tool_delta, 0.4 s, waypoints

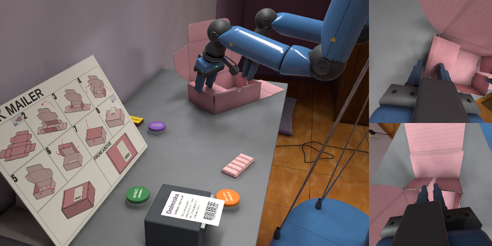R 245 500 1311, -18 97 14, 64 22 -74, 17. L 71 486 1170, -17 92 34, 75 -10 65, 40. Base. Camera 575, 0 47 88, 100 -1 0

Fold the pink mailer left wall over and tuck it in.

R501503504501500500501 L495494506492492498499 B500500500
